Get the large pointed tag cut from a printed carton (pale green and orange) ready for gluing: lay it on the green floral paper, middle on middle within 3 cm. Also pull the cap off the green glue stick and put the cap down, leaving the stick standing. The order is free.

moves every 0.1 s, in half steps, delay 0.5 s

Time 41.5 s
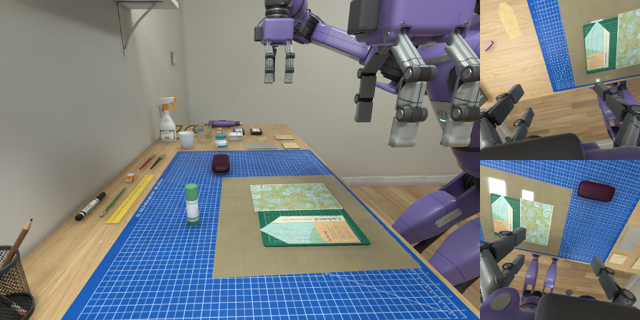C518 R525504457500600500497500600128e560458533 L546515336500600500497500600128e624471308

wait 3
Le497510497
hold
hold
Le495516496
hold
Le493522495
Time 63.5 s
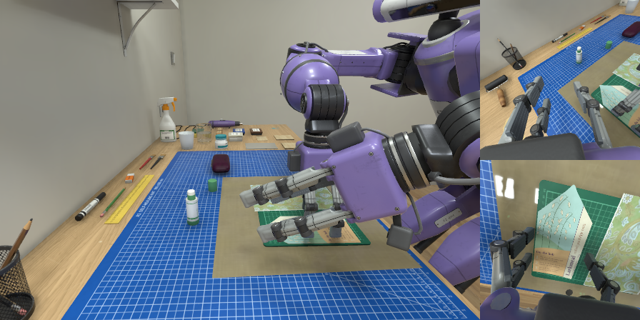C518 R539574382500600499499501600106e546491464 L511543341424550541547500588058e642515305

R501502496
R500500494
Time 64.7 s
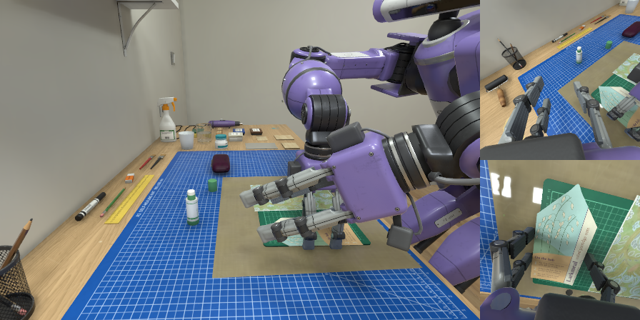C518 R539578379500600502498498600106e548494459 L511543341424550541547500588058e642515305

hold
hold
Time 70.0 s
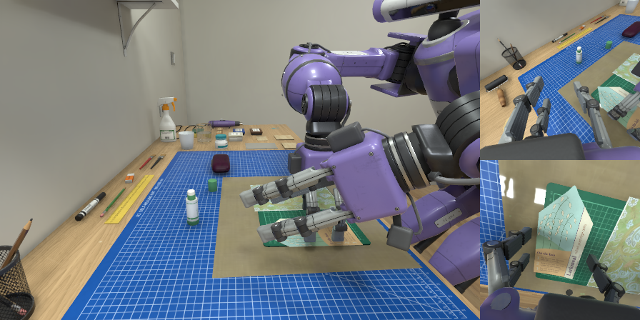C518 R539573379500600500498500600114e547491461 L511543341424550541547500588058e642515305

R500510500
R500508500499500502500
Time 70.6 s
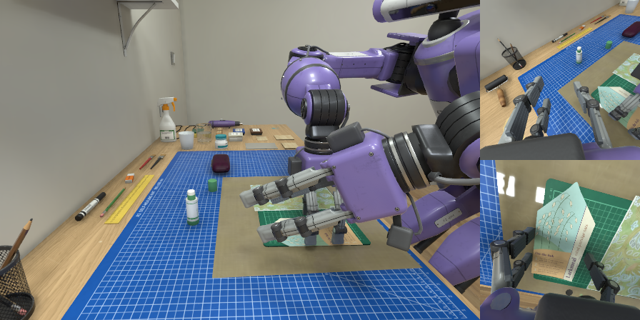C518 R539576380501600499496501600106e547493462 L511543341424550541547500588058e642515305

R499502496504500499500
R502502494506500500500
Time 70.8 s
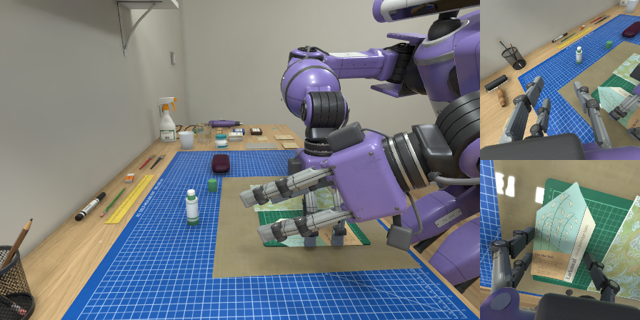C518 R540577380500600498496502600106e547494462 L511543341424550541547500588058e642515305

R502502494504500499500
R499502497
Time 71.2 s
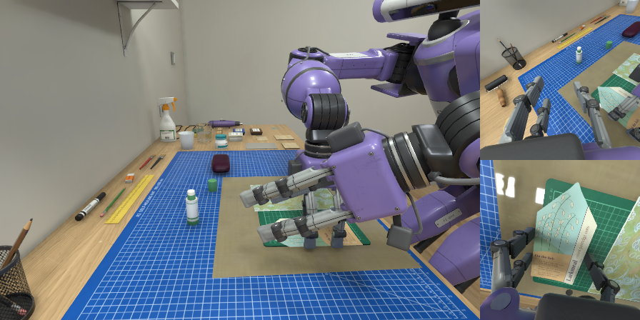C518 R539577379500600499496501600106e548494460 L511543341424550541547500588058e642515305

hold
R500500500500500500496
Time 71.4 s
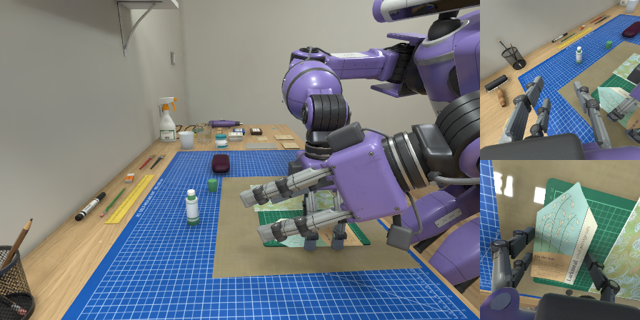C518 R540578378500600501496499600106e548494459 L511543341424550541547500588058e642515305

hold
hold
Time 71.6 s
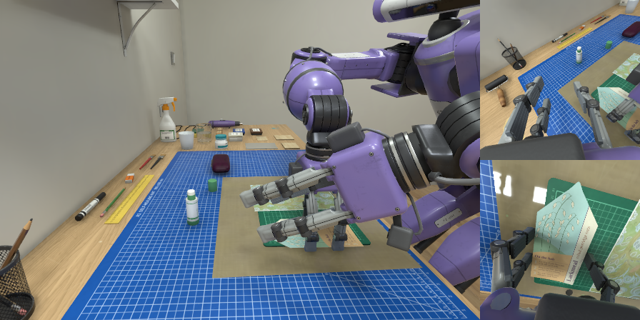C518 R539578378500600502496498600106e549494458 L511543341424550541547500588058e642515305

hold
hold
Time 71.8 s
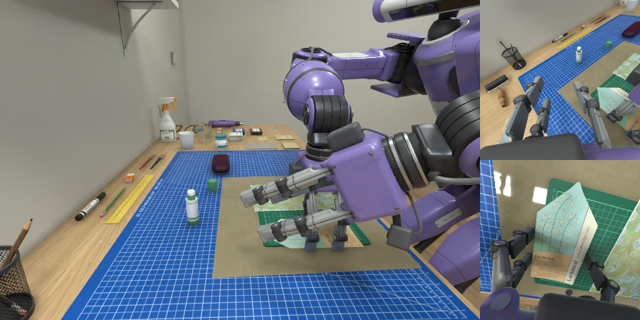C518 R540578378500600502496498600106e549494458 L511543341424550541547500588058e642515305

hold
hold
hold
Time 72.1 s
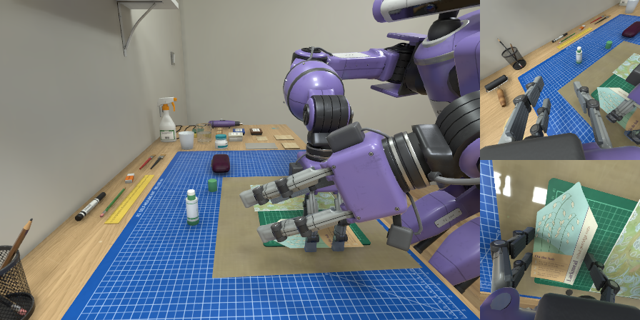C518 R540578378500600502496498600106e549494458 L511543341424550541547500588058e642515305

hold
hold
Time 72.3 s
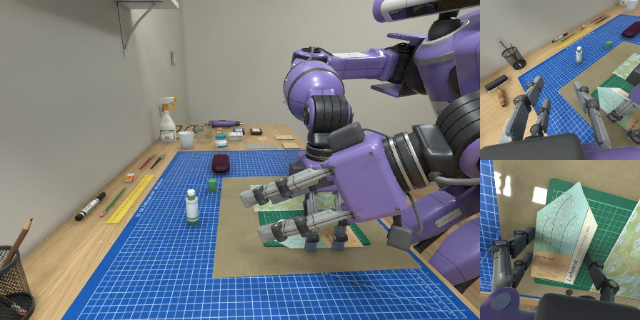C518 R540577378500600502496498600104e549494458 L511543341424550541547500588058e642515305

R500498500
R500492500
R500484500498500499500
R500480500498500499493
R500474500498500499500
R500470500
R499472502497500501500
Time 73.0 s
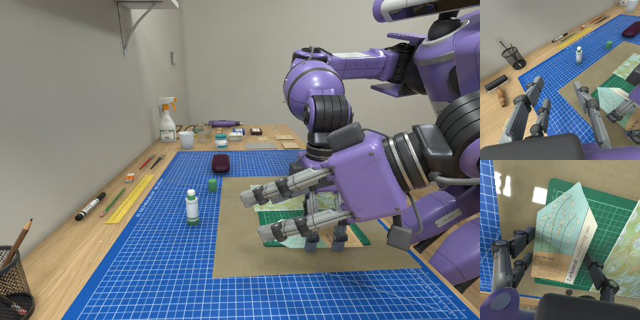C518 R540577378500600502496498600104e549494458 L511543341424550541547500588058e642515305

R500478500
R500488500
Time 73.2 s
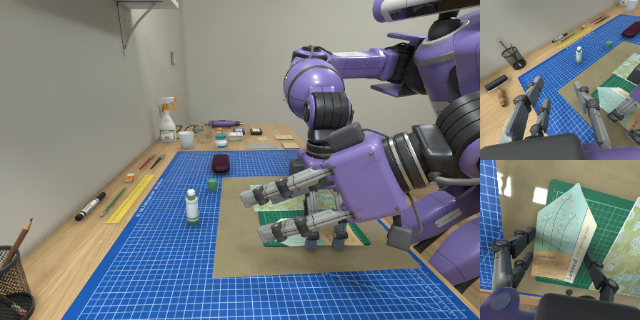C518 R540575378500600502496498600102e548493458 L511543341424550541547500588058e642515305

R500496500
hold
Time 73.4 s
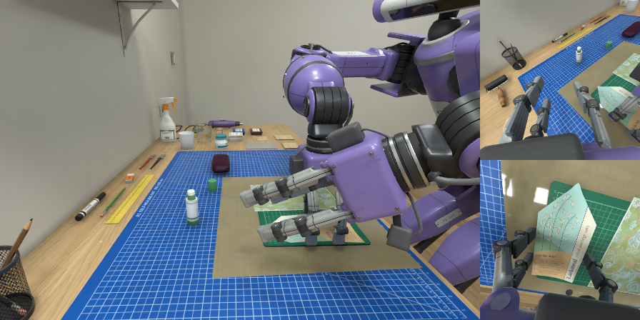C518 R540572378500600501496499600101e548491459 L511543341424550541547500588058e642515305

hold
R500500511
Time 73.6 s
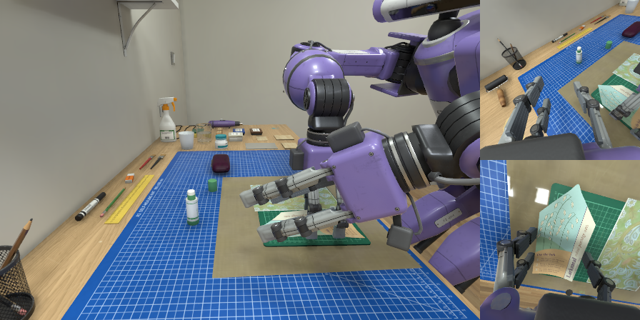C518 R539569378500600500496500600098e548489460 L511543341424550541547500588058e642515305

R500500525
R497500545
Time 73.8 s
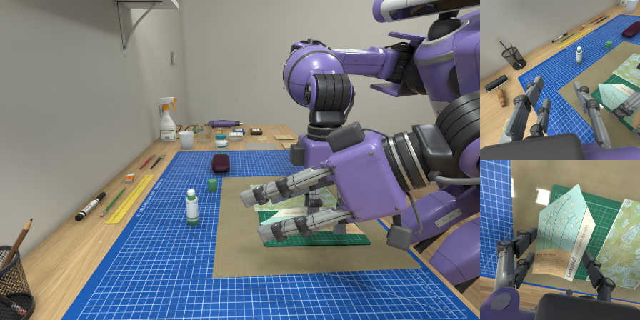C518 R540568378500600500496500600098e548489460 L511543341424550541547500588058e642515305

R498498561e485486560
R498498573e486482571
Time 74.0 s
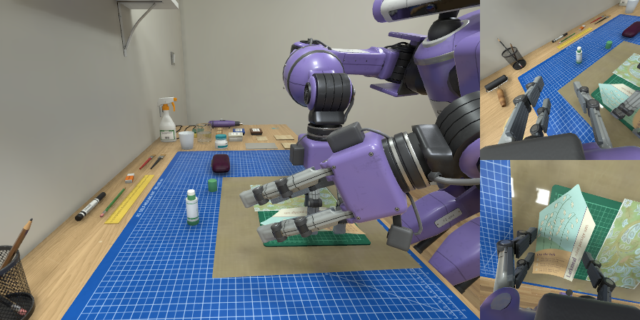C518 R539568378500600500496500600098e548489460 L511543341424550541547500588058e642515305

R497498580501500498500
R499500582
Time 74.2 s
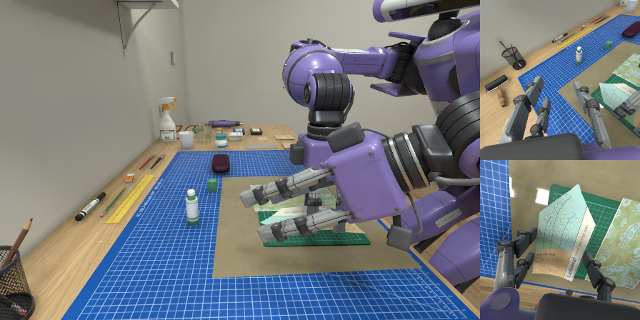C518 R539568381500600500496500600098e547489463 L511543341424550541547500588058e642515305

R499500582
R497498582
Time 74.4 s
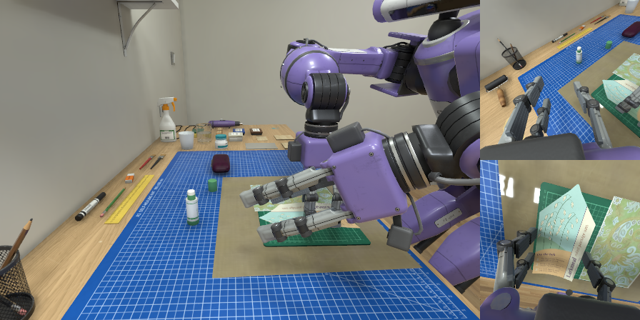C518 R539568387499600500496500600098e545487469 L511543341424550541547500588058e642515305

R497498580
R496502577
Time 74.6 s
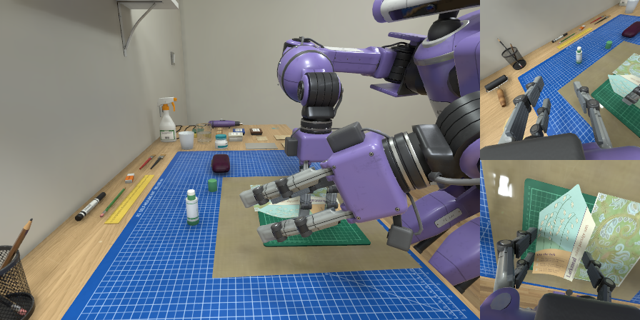C518 R539568396500600500496500600098e544485478 L511543341424550541548500588058e642515305

R497506569e507494564
R497518544e505500535
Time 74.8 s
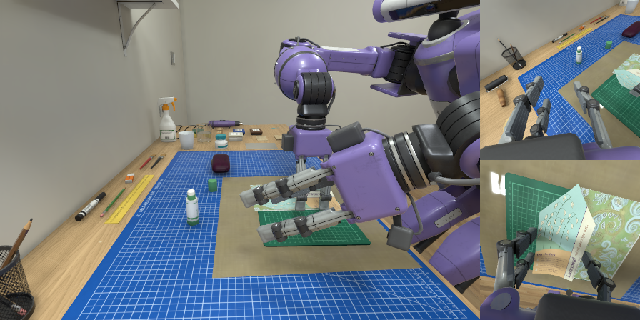C518 R539568405500600500496500600098e543485487 L511543341424550541548500588058e642515305

R500526519e501506509
R501524504e499510502
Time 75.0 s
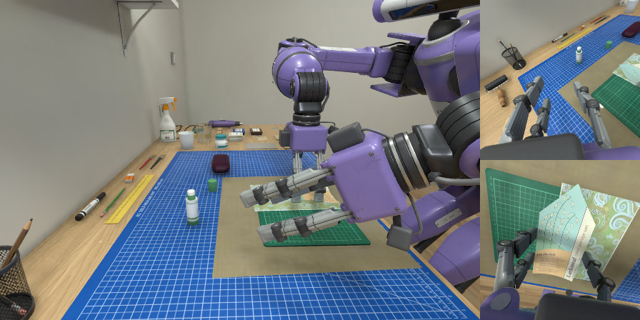C518 R538567414500600499496501600098e543484495 L511543341424550541548500588058e642515305

R500514500
R500508500
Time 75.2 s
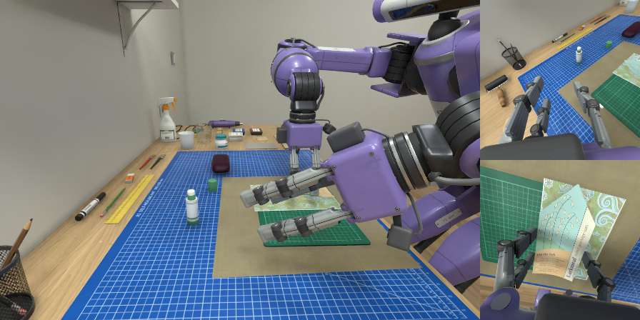C518 R538568421500600499496501600098e544484503 L511543341424550541548500588058e642515305

hold
R500500500
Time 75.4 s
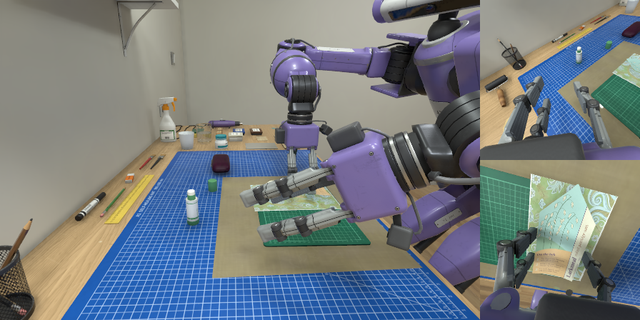C518 R538571424500600500496500600098e544484504 L511543341424550541547500588058e642515305

hold
hold
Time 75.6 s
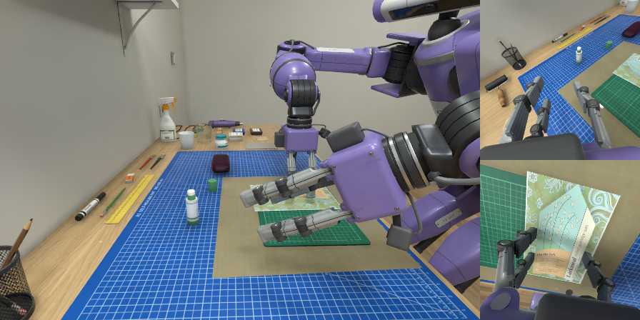C518 R538573424500600500496500600098e544485504 L511543341424550541547500588058e642515305

R500502500
R500504500500500500518
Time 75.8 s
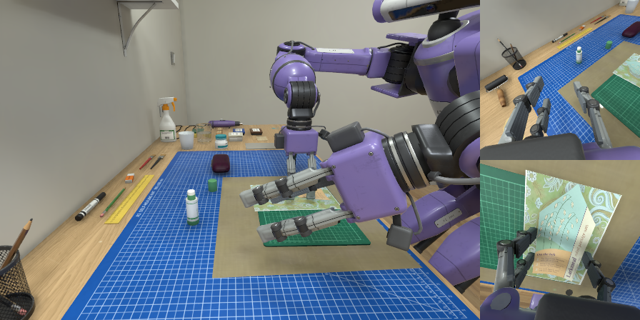C518 R538573424500600500496500600098e544485504 L511543341424550541547500588058e642515305

hold
hold
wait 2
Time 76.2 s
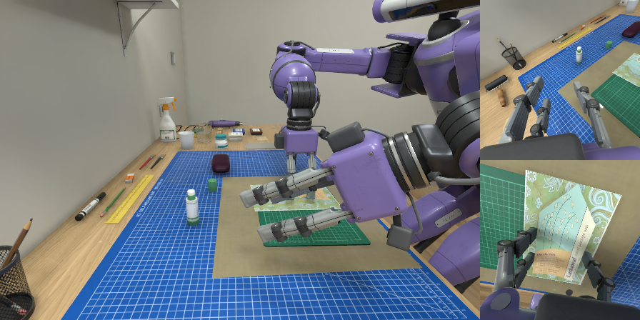C518 R538573424500600500496500600098e544486504 L511543341424550541547500588058e642515305

hold
R500498500
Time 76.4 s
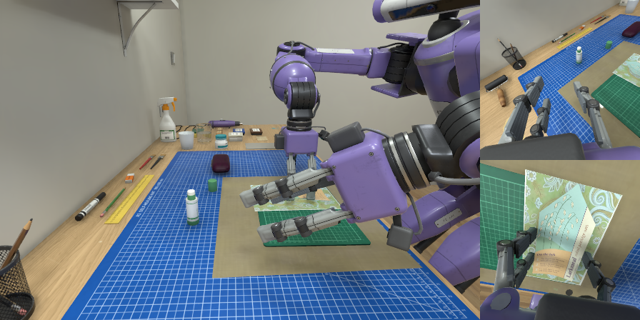C518 R538573424500600500496500600098e544486504 L511543341424550541547500588058e642515305

R500486500
R500472500
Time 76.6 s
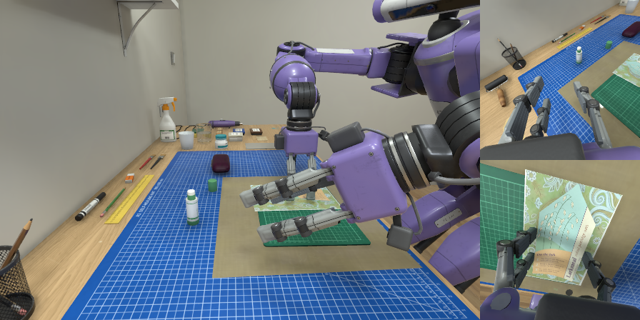C518 R538573424500600500496500600107e544486504 L511543341424550541547500588058e642515305

R499448502
R499428508
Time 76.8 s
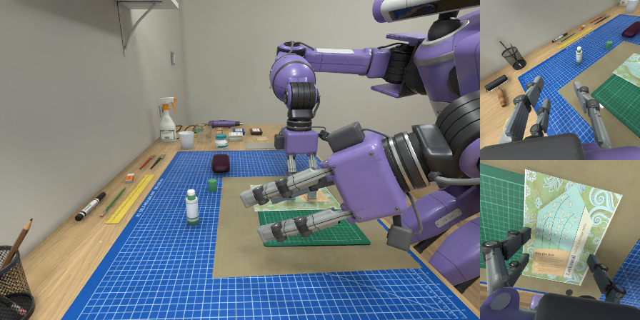C518 R538573424500600500496500600116e544486504 L511543341424550541547500588058e642515305

R500418532
R499420557
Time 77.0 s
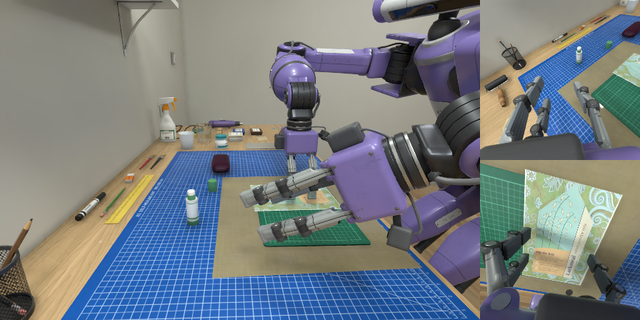C518 R538572424500600500496500600116e544485504 L511543341424550541547500588058e642515305

R499426576500500500500e530452572
R499434582e536456578
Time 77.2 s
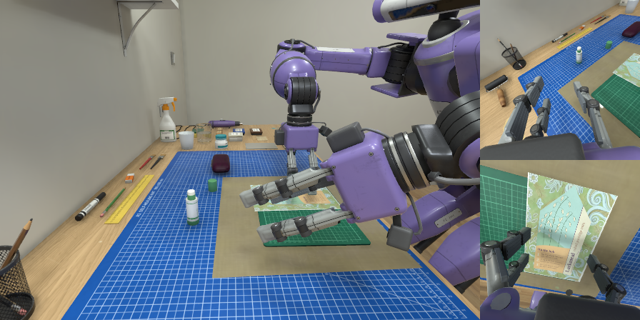C518 R538567424500600500496500600116e544482505 L511543341424550541547500588058e642515305

R498444578
R497454569
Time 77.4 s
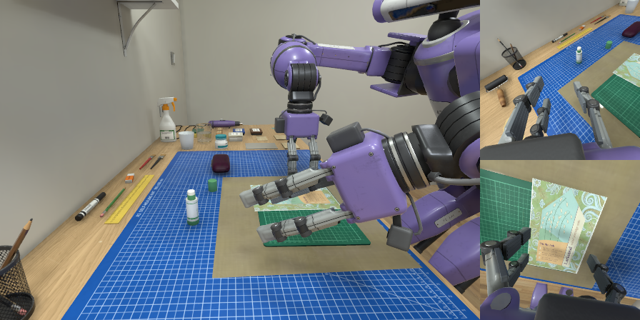C518 R538558427500600500496500600116e546478509 L511543341424550541548500588058e642515305

R497466550
R500478532
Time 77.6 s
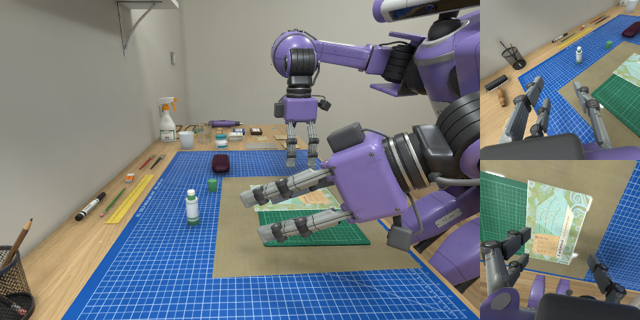C518 R537550435500600500496500600116e549472517 L511543341424550541548500588058e642515305

R501490515
hold
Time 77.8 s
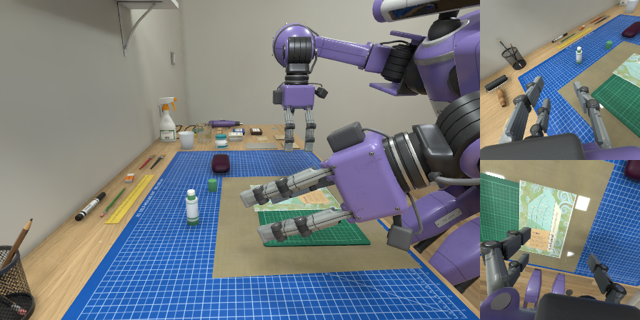C518 R537543443499600499496501600116e553469526 L511543341424550541548500588058e642515305

hold
hold
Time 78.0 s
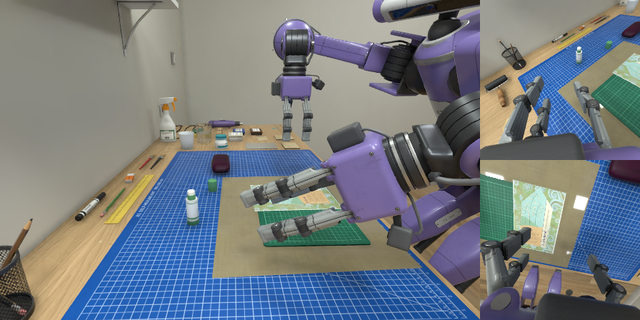C518 R537539449500600499496501600116e556467531 L511543341424550541548500588058e642515305

hold
hold
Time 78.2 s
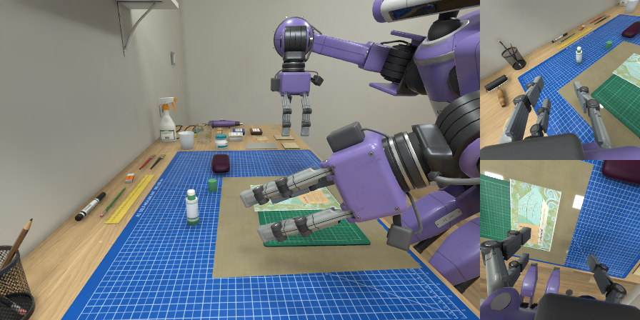C518 R537538451500600500496500600116e557467533 L511543341424550541547500588058e642515305

hold
hold
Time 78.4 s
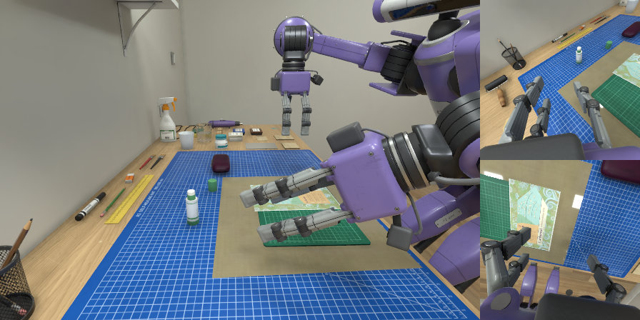C518 R537538451500600500496500600116e557467533 L511543341424550541547500588058e642515305

hold
hold
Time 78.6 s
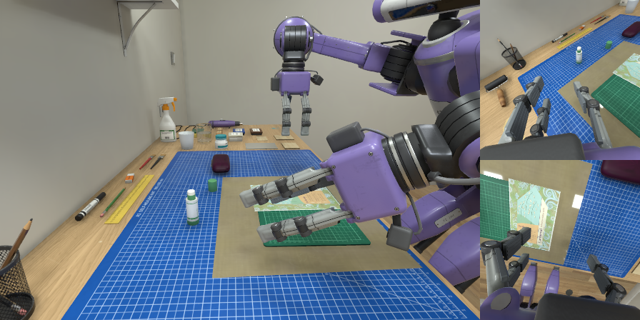C518 R537538451500600500496500600116e557467533 L511543341424550541547500588058e642515305

hold
hold
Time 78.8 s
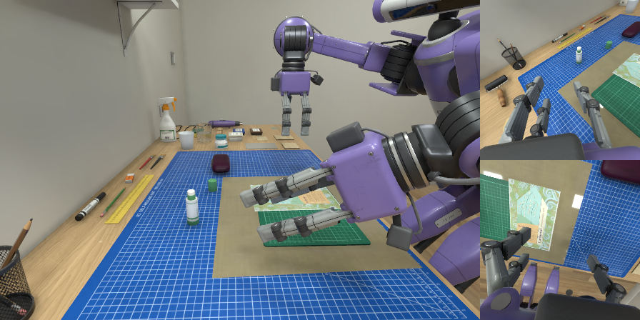C518 R537538451500600500496500600116e557467533 L511543341424550541547500588058e642515305

hold
hold
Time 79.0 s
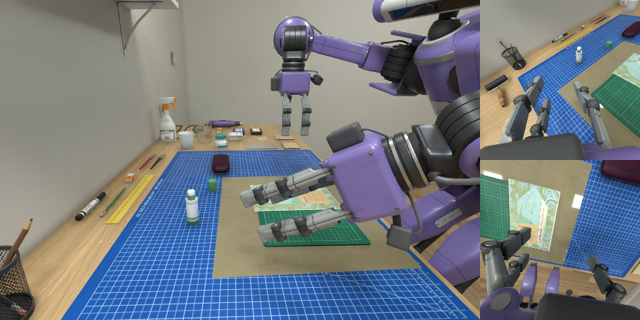C518 R537538451500600500496500600116e557467533 L511543341424550541547500588058e642515305

done
